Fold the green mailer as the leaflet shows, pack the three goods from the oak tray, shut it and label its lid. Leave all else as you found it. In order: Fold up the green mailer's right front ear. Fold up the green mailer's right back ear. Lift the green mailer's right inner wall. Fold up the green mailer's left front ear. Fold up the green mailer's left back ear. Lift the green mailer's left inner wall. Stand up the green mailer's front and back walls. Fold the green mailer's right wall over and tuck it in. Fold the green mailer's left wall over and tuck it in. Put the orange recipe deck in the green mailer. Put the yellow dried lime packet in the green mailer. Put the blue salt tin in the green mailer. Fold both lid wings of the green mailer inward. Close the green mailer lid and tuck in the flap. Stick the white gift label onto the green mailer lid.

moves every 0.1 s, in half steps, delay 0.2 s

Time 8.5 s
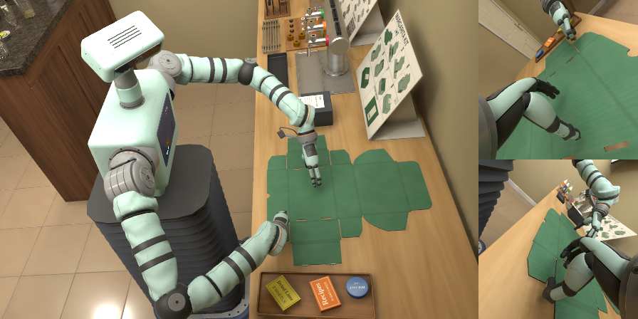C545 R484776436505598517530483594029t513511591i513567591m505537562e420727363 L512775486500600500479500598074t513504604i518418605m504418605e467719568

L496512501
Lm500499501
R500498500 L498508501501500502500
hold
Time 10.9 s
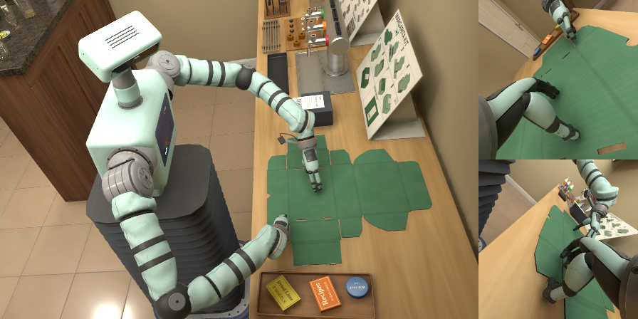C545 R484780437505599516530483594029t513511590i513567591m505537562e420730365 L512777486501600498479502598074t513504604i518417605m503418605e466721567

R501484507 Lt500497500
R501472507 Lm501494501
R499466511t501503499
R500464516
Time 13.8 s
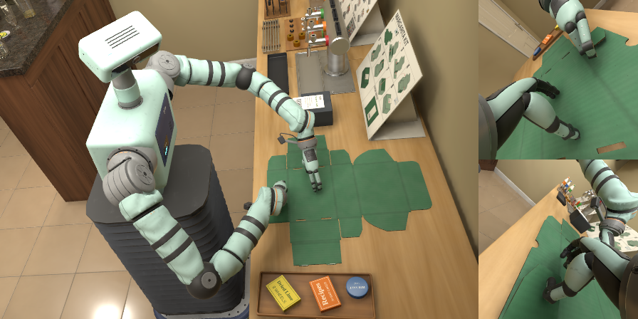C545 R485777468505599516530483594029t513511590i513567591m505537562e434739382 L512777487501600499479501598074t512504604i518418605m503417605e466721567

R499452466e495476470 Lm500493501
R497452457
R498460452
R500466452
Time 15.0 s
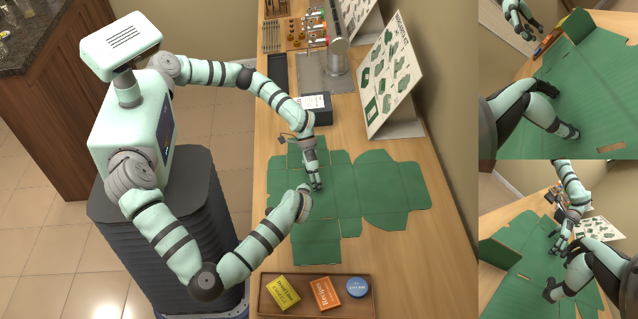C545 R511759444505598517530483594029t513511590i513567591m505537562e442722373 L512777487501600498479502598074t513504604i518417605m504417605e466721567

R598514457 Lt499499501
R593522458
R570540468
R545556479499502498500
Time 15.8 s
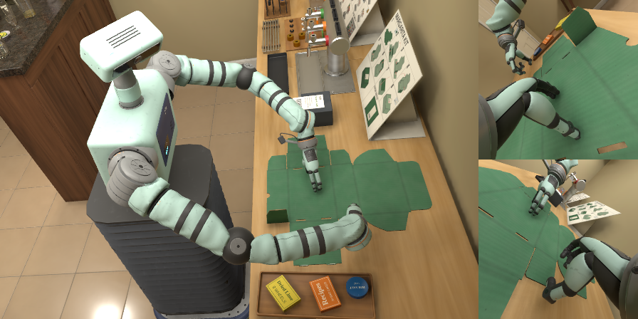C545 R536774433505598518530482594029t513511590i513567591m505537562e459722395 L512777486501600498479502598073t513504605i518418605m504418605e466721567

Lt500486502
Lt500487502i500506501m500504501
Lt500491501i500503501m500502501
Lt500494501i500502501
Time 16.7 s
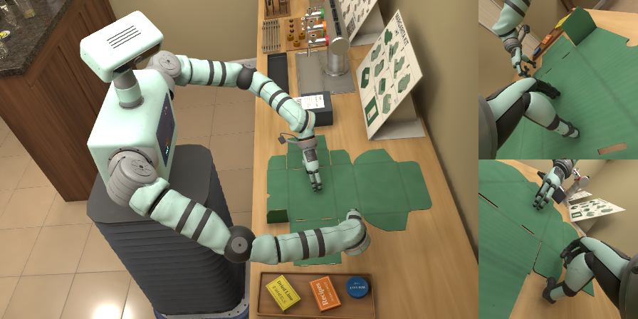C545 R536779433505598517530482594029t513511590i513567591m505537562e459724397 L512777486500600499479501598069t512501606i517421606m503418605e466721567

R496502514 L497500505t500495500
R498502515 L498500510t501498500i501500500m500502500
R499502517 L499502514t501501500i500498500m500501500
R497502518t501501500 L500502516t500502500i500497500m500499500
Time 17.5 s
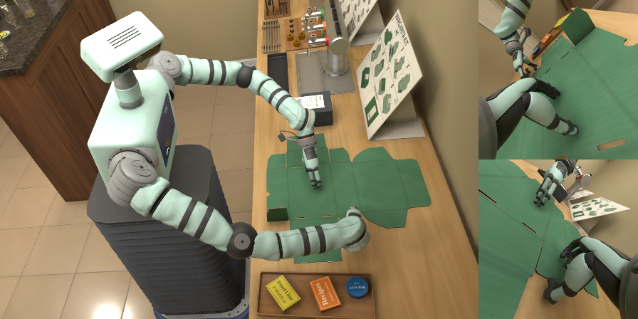C545 R536780437505599516530483594029t512511591i513567591m505537562e460724399 L512777490500600500479500598066t513499606i518421606m504419605e465720570

hold
Rt503500500
R500502506 Lt500503499
hold
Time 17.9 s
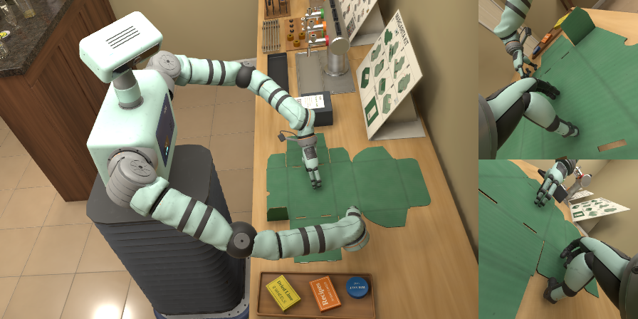C545 R536780437505598516530483594028t512511591i513567591m505537562e460724400 L512777489501600500479500598068t513500605i518419605m504420604e465720569

Rt504500500 Lm500498501
R500502503500498500500 Lt500503500i500499500
hold
R499502508
R499498511t503499500
R498490510
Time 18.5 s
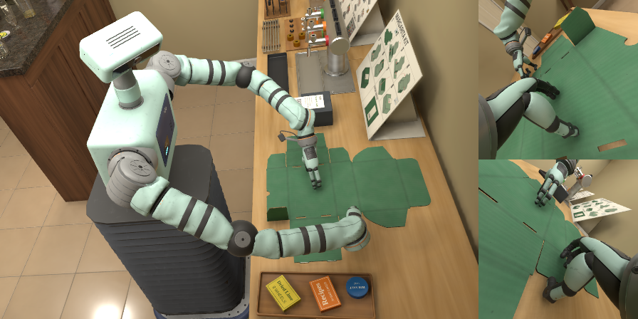C545 R536780437505599516529483594028t513512591i513567591m505537562e460724400 L512777489501600500479500598069t513500605i518418605m504420605e466720569

R498480510
R499468511t503501499
R500462516t502502499
R502462520
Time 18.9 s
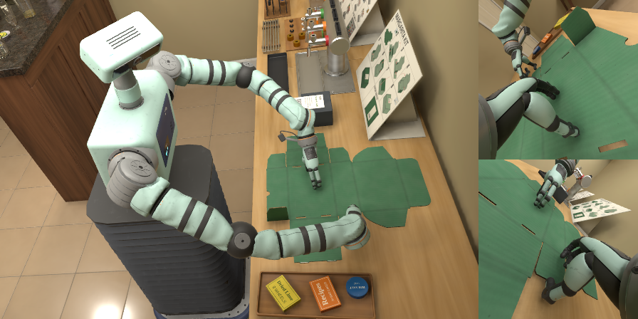C545 R536776438505599516529483594030t514509591i513567591m505537562e460723398 L512777489501600500479500598069t513501605i518418605m504421604e465720569

R501464526t501503499
R501466531
R500470537
R500476540t500503499
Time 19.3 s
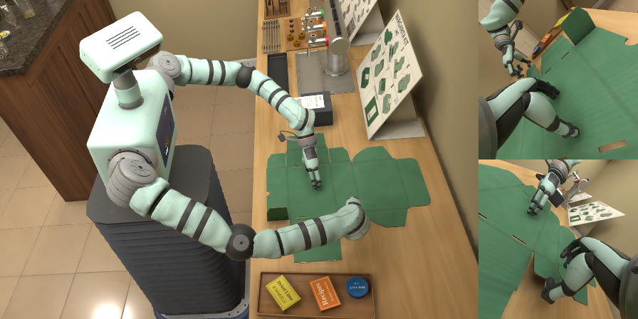C545 R537768442505599516529483594030t515510591i513567591m505537562e460721396 L512777489501600500479500598069t513501605i518418605m504421604e465720569

R502482541
R501490544t500502499
R502500541t499501499
R503512534
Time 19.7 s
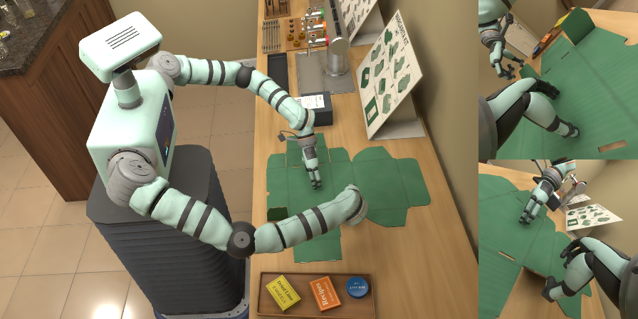C545 R537764448505599516529483594027t515512590i513567591m505537562e462720398 L512777489501600500479500598069t513501605i518418605m503420604e465720569

R502520530
R502522530t498497501
R504526531t498494501
R503534534t497491502
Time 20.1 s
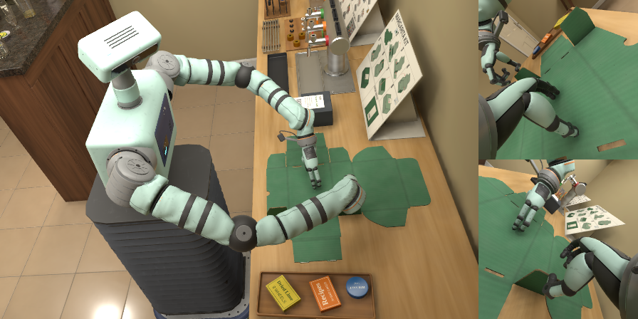C545 R537763456506599516529483594022t515518589i513567591m505537562e463720402 L512777490501600500479500598069t512500605i518418605m503420605e465721569

R503530540503500500500t498494501
R500532543
R499538538
R501540528t501500500
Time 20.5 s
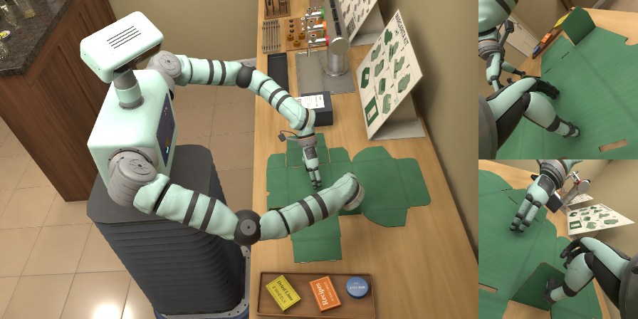C545 R537770463505598517529483594030t512509591i513567591m505537562e464723410 L512777489501600500479500598069t514501605i518418605m504420604e466720569

R502532517
R499516508t501501499
Rt501502499
R500508506
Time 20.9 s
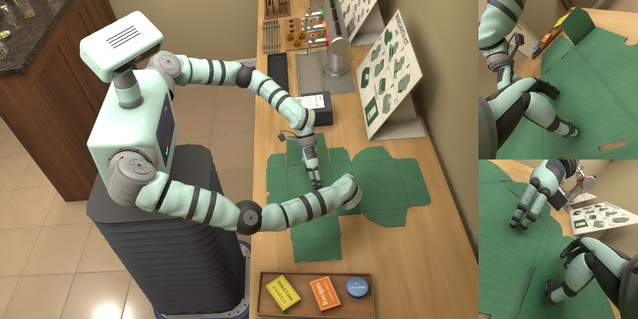C545 R538777468505598517529483594031t512509591i513567591m505537562e464723416 L512777489501600500479500598069t513501605i518418605m503420605e466720569

hold
Rt502501500
hold
R500496500
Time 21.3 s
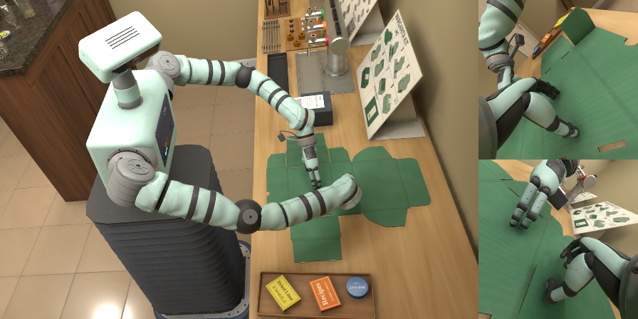C545 R538777468505599516530483594029t512511590i513567591m505537562e464723416 L512777489501600500479500598069t513501605i518418605m503420605e465721569

R499474490
R497456476
R497450463e498486449
R497456454
R498466452t499500500
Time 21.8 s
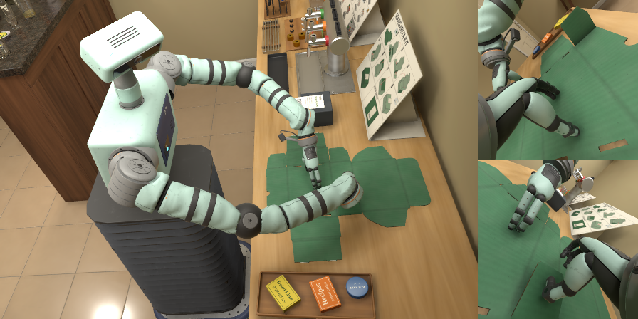C545 R537771465505598516530483594028t514511591i513567591m505537562e464722408 L512777489500600500479500598069t513501605i518418605m504420605e466720569

R493464456
R488454465
R482458458
R473478433
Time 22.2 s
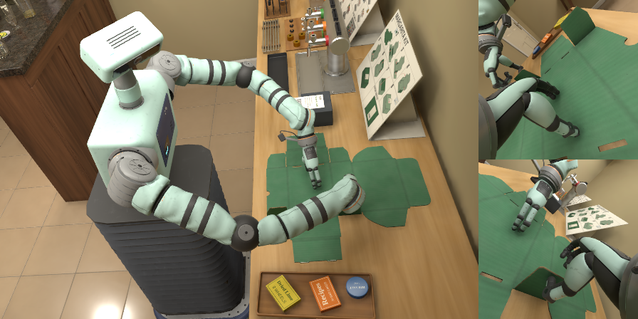C545 R536761454505598517530482594028t513511591i513567591m505537562e462720398 L512777489501600500479500598069t513501605i518418605m504420605e466720569

R467494417
R463500413498500501500
R454504418497500503500
R444510427493498504500
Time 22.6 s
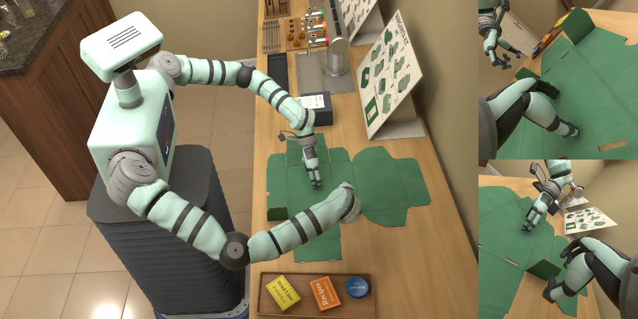C545 R529759436506599516530483594028t513511591i513567591m505537562e454720384 L512777489501600500479500598069t513501605i518418605m504420605e465720569

R436516433490498504500
R432522440490500504500
R441534454491500505500
R461548473494500505500
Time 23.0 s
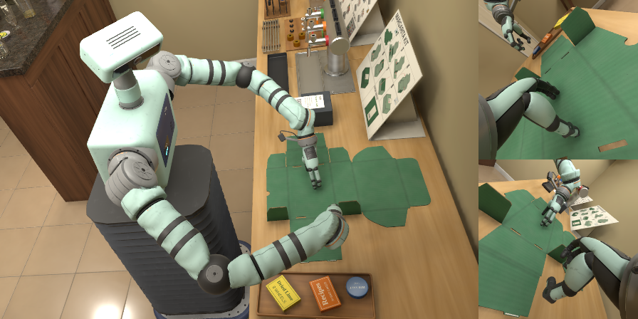C545 R515762421504599510530489595028t513511591i513567591m505537562e440720370 L512777489501600500479500598069t513501605i518418605m504420605e465720569

R481558487
R495558497498500501500
R498542501
R500518503
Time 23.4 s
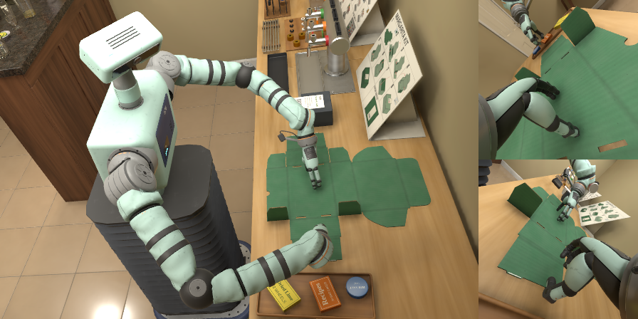C545 R509774416502600507530492595028t513511591i513567591m505537562e435725369 L512777489501600500479500598069t513501605i518418605m504420605e465721569

R500502503
hold
hold
R501508504
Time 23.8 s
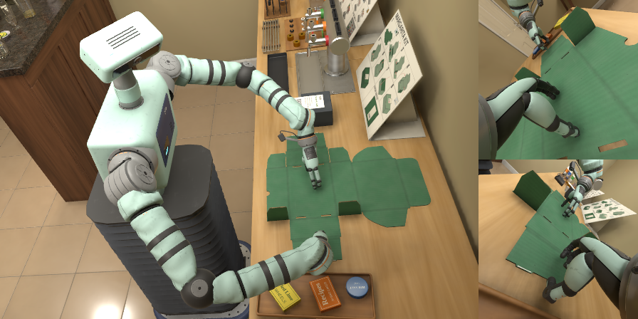C545 R509777416502600507530493595028t513511591i513567591m505537562e435726370 L512777489501600500479500598069t513501605i518418605m504420605e465720569

R502520506
R502520506
R501514507
R500506506503500497500
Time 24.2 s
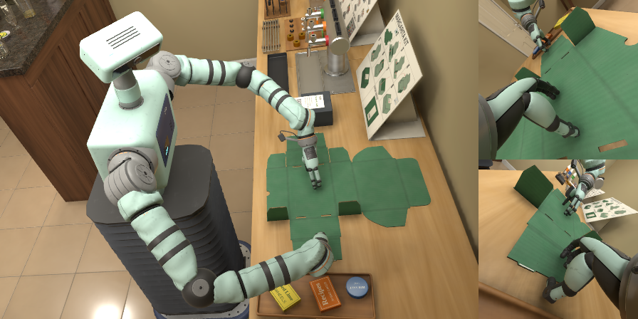C545 R509780417502600507530493595028t513511591i513567591m505537562e435727372 L512777489501600500479500598069t513501605i518418605m504420605e465720569

R500502506509500498500
R501500507513500497500
R499498508513498497500
R499492508509498498500
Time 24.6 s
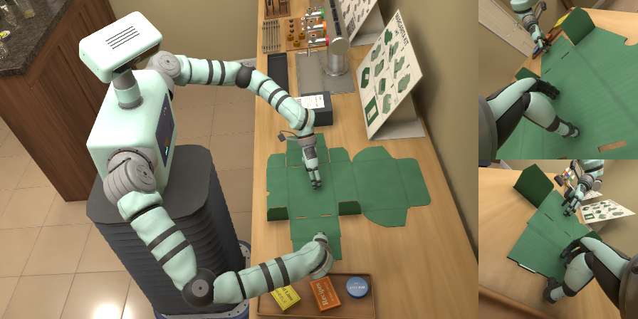C545 R510780417504599512530487595029t513511590i513567591m505537562e434729372 L512777489501600500479500598069t513501605i518418605m504420605e466721569

R499484508504500499500
R501472510
R501464513t502502499
R500462518
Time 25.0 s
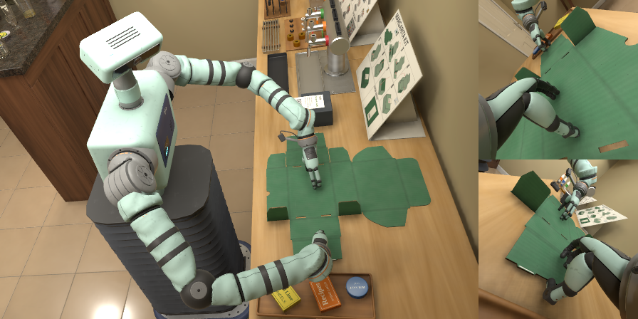C545 R510776418505599516529483594030t512509591i513567591m505537562e434729371 L512777489501600500479500598069t513501605i518418605m504421604e465721569

R500462524t502503499
R501464528
R501466534e510484496
R502470538t502504498
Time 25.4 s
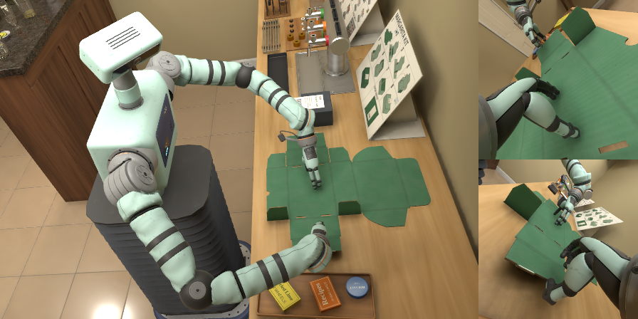C545 R510768422505599516529483594030t513509591i513567591m505537562e435725370 L512777489501600500479500598070t513502605i518418605m504421604e465721569

R502478541
R501486544
R501494544t501502499
R501514531
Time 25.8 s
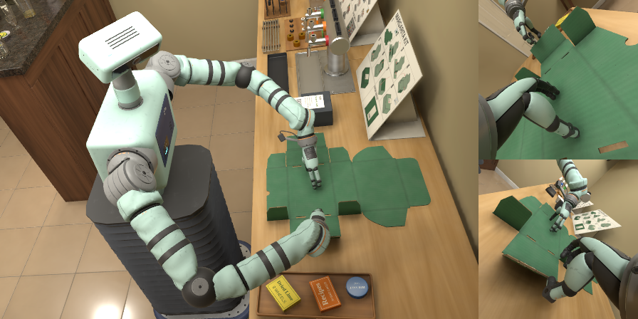C545 R510763430505599516529483594026t514513590i513567591m505537562e438723370 L512777489501600500479500598070t513502605i518418605m503421604e465721569

R500536516t500499500
R501544507
R500532506t499498500
R499506508t499498500
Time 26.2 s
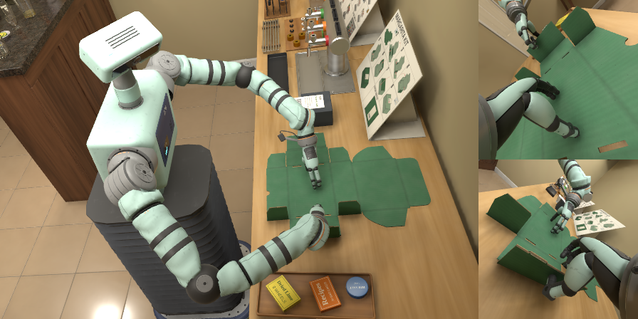C545 R510769432505599516529483594026t514513590i513567591m505537562e438726373 L512777489501600500479500598070t513502605i518418605m504421604e465720569

R501480513498500501500t499498500
R503468521487500503500t500498500
R502466530475500508500
R502468536470500511500
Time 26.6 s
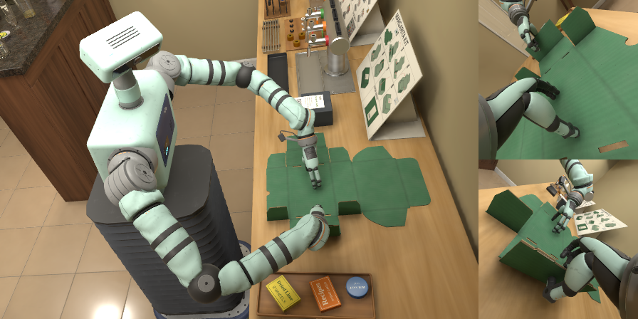C545 R510766435503599510529490595029t513511591i513567591m505537562e440725373 L512777489501600500479500598070t513502605i518418605m504421604e465721569

R502474538467500511500
R502478541464500510500
R502482541462500512500
R501486544462500512500
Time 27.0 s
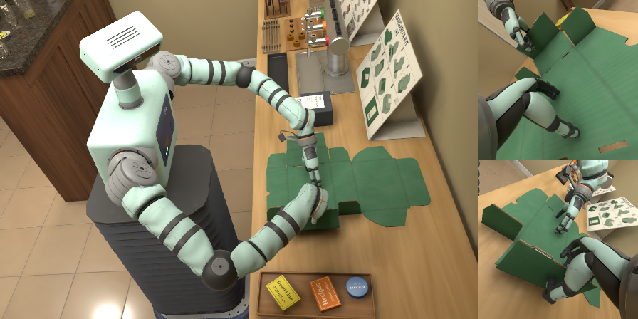C545 R510762443495599484529517594029t513510591i513567591m505537562e452715378 L512777489501600500479500598070t513502605i518418605m504421604e465720569

R502490541467500511500t500501500
R501494526480500507500
R501496510
hold
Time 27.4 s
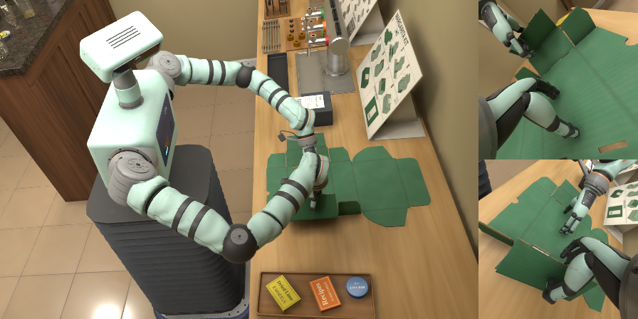C545 R510760448489593465528537589029t513510591i513567591m505537562e462709389 L512777489501600500479500598070t513502605i518418605m504421604e465720569

hold
R500488479514500495500
R500476457529500491500
R498464449535500488500t500501499
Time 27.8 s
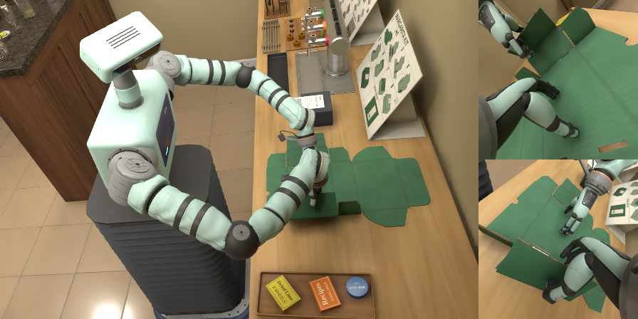C545 R510758445491596472528529591029t513511591i513567591m505537562e460709386 L512777490501600500479500598070t513501605i518418605m504421604e465720569

R498458452538500488500
R498452459536500490500
R499446466536500490500
R500444479533500489500t500499500
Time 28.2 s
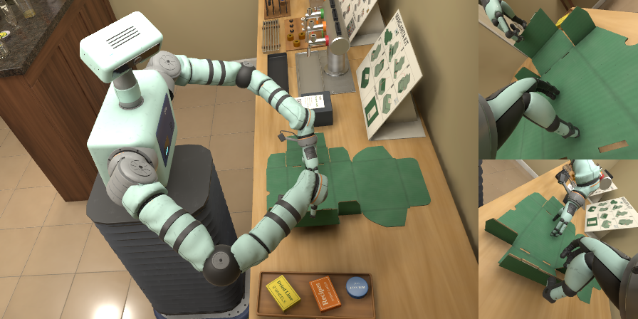C545 R510748436500600500530500596028t513512590i513567591m505537562e449711372 L512777489501600500479500598070t513502605i518418605m504421604e465721569

R501450489527500492500
R500470497517500495500
R501490502
hold
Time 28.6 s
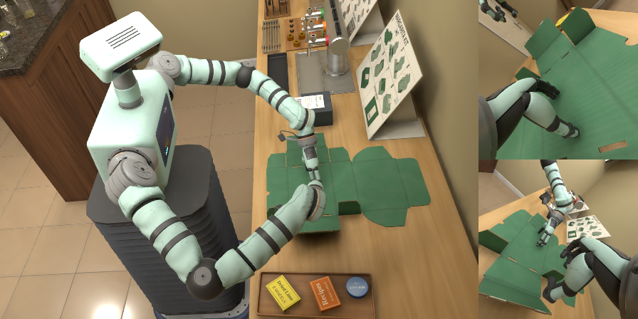C545 R510740434506598517529482594028t513511590i513567591m505537562e442711367 L512777489501600500479500598070t513502605i518418605m504421604e465721569

R500498503
hold
Rt501499503i500503504m500500503
Rt503493509i501510511m500501517
Rt500486512i502517512m499519535
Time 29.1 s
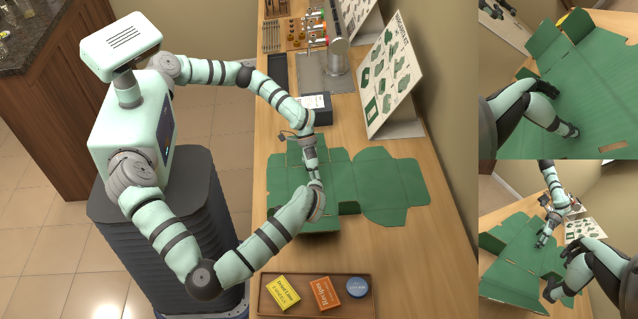C545 R510740434505598517529482594030t514510592i513570594m505537565e442711367 L512777489501600500479500598070t513502605i518418605m504421604e465720569

Rt498483509i504517507m498546537
Rt499487504i504509502m499545523
Rt500493501m500534507
Rt500497500i502501500m500516500
